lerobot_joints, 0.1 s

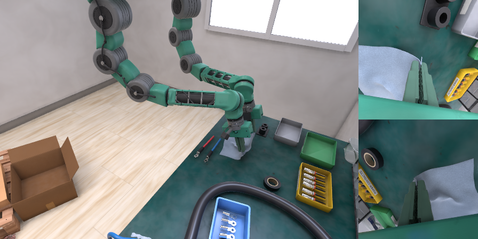R joints -22 -11 45 61 147 88 84, 529 -55 822, 39 2 -92, -92 -5 -39, 3. L joints -17 -14 41 70 145 90 85, 519 109 822, 39 3 -92, 92 5 39, 3. Torso joints 337. Base. Camera 677 -754 1439, -47 67 -57, 81 59 3
{"right_j1.pos": -22.0, "right_j2.pos": -10.8, "right_j3.pos": 44.9, "right_j4.pos": 61.2, "right_j5.pos": 146.7, "right_j6.pos": 88.0, "right_j7.pos": 83.8, "right_grip.pos": 3, "left_j1.pos": -17.4, "left_j2.pos": -14.2, "left_j3.pos": 41.4, "left_j4.pos": 69.9, "left_j5.pos": 144.9, "left_j6.pos": 90.4, "left_j7.pos": 84.5, "left_grip.pos": 3, "t1.pos": 336.9, "forward.pos": 0.0, "left.pos": 0.0, "turn_left.pos": 0.0}

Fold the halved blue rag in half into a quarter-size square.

{"right_j1.pos": -21.4, "right_j2.pos": -5.5, "right_j3.pos": 39.2, "right_j4.pos": 57.7, "right_j5.pos": 149.1, "right_j6.pos": 75.6, "right_j7.pos": 89.2, "right_grip.pos": 4, "left_j1.pos": -16.7, "left_j2.pos": -9.2, "left_j3.pos": 36.2, "left_j4.pos": 66.1, "left_j5.pos": 147.4, "left_j6.pos": 77.9, "left_j7.pos": 90.0, "left_grip.pos": 5, "t1.pos": 337.0, "forward.pos": 0.0, "left.pos": 0.0, "turn_left.pos": 0.0}
